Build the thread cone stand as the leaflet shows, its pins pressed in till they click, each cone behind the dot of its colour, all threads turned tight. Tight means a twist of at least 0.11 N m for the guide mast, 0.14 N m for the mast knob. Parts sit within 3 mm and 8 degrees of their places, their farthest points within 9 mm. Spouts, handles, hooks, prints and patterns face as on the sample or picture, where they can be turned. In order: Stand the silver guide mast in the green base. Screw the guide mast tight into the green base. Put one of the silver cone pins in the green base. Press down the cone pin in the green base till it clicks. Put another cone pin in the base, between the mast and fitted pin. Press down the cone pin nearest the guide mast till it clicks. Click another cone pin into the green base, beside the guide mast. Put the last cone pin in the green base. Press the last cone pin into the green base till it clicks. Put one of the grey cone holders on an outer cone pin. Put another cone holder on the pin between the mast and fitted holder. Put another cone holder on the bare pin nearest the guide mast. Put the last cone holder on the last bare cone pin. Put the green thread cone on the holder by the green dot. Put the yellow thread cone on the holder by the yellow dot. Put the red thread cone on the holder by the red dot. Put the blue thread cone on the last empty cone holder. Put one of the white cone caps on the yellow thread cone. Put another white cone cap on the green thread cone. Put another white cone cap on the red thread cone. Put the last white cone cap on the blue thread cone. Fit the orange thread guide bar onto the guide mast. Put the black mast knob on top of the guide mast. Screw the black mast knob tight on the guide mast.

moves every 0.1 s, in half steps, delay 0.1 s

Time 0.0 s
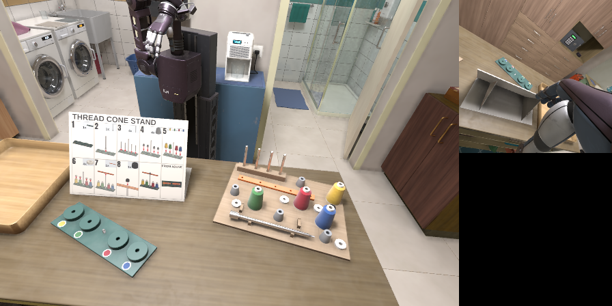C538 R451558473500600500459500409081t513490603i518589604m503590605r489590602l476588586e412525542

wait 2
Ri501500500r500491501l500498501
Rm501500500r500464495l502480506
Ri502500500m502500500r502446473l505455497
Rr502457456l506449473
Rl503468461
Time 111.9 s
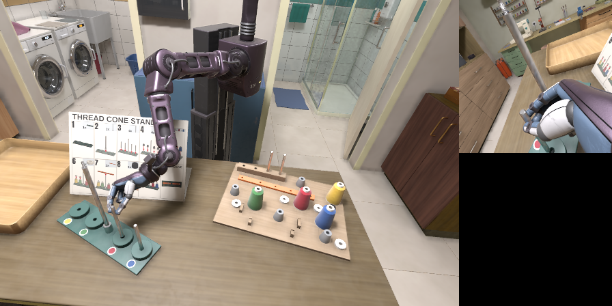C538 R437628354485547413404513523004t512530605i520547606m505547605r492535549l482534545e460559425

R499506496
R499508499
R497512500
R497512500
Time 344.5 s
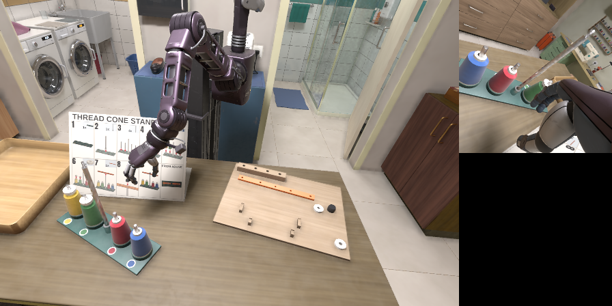C538 R452623382494600505416498446044t513511605i520568605m505568605r492534556l482533550e475535433

R612514515501476499500e546452531
R613514513501474499500
R614516511501472499500
R616518510501472499500e500484518
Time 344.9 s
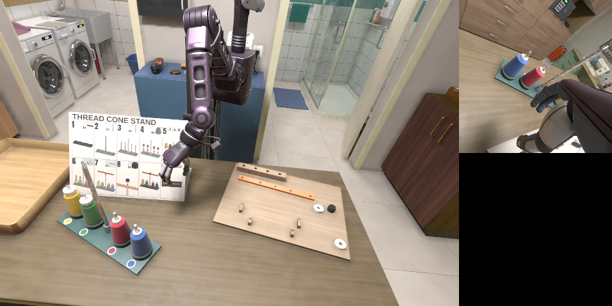C538 R475626386493600505427498432044t513511605i520568605m505568605r492534556l482533550e484531433

R614518508501470499500e470504511
R612518505500470497500e460518498
R612518505500470497500e488518487
R616520504500470497500
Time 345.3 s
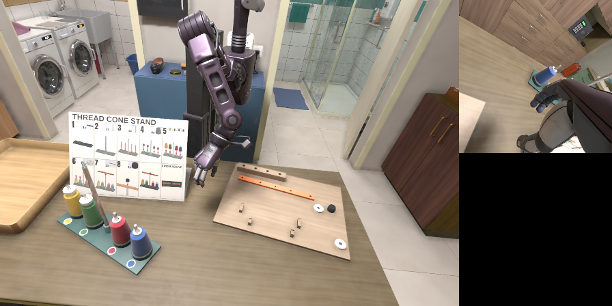C538 R499629389492600503442499418044t513511605i520568605m505568605r492534556l482533550e481535430

R617522506501468499500
R617522503500468497500
R615522503502466496500e554516474
R613524501502466496500e558518472
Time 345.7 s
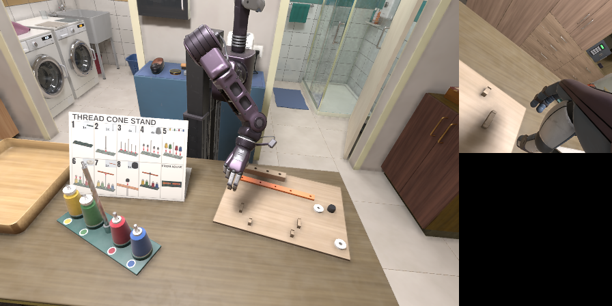C538 R522632390492600502462499407044t513511605i520568605m505568605r492534556l482533550e486542422

R615526500502464496500e560526471
R616526499502464496500e558532472
R615526497502464496500e565528477
R612526497502464496500e575520485
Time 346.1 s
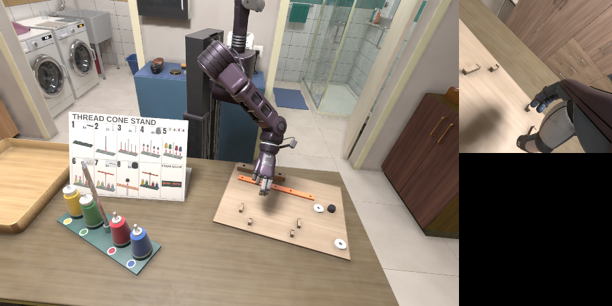C538 R545637391493600500487499401044t513511605i520568605m505568605r492534556l482533550e497550414

R615528497502462496500
R614528496502460496500
R611528495500458494500
R607530494503458495500
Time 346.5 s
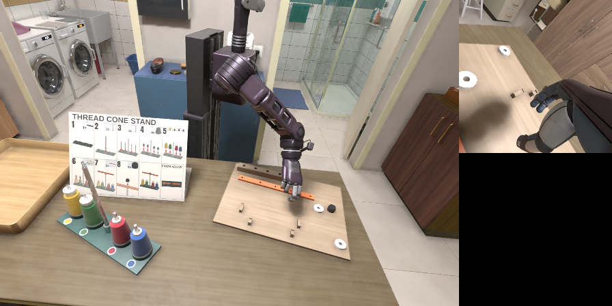C538 R568641390495600499513500401044t513511605i520568605m505568605r492534556l482533550e511556411

R601530493503460495500
R593530493503460495500
R581530492502460496500
R563528492502464496500
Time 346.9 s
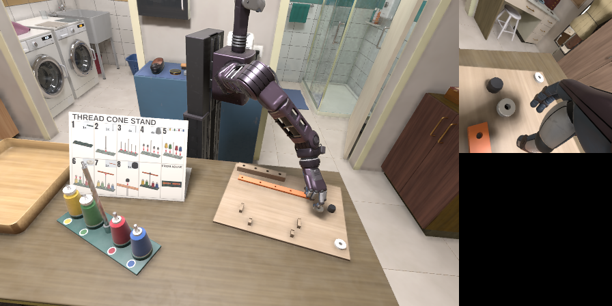C538 R588647390498600500541500409044t513511605i520568605m505568605r492534556l482533550e525560411

R542524493502470496500
hold
R504508496501494499500
hold
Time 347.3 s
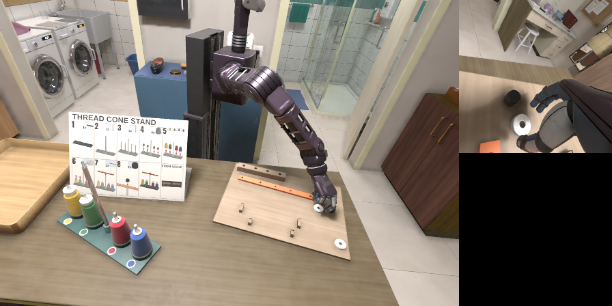C538 R595650389500600500555500417044t513511605i520568605m505568605r492534556l482533550e531563412

hold
hold
R503518495
R503532495
R502538496
